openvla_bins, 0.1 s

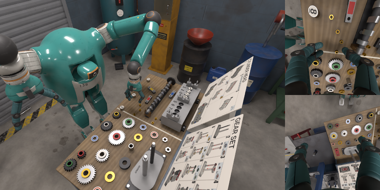R -340 61 543, -1 72 70, 69 -51 52, 126, tips 0 -75 146, 12 74 147, -12 74 147. L -47 26 1008, -1 71 70, 89 32 -32, 49, tips 0 34 146, 12 -32 147, -12 -33 147. Base. Camera 1629, 1 -72 -70

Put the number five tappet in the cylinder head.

128 128 128 128 128 128 255 128 128 128 128 128 128 128 128 128 112 133 132 128 126 126 98 128 128 128 128 128 128 128 128 128 128 128 128
